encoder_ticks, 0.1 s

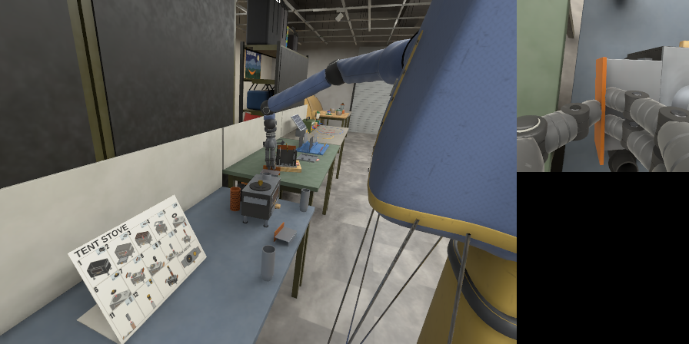R joints 91 58 -125 64 -68 23 -1, 725 -716 231, -16 13 -98, -13 98 15, 0, tips 0 -11 175, 15 9 178, -15 9 178. Torso joints 898. Base. Camera 181 664 721, 39 -85 -34, -90 -43 5
3083,2702,629,2773,1279,2313,2035,0,0,-11,175,15,9,178,-15,9,178,898,0,0,2048

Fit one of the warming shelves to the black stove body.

3083,2702,629,2772,1278,2314,2035,0,0,12,163,15,-12,168,-15,-10,168,898,0,0,2048
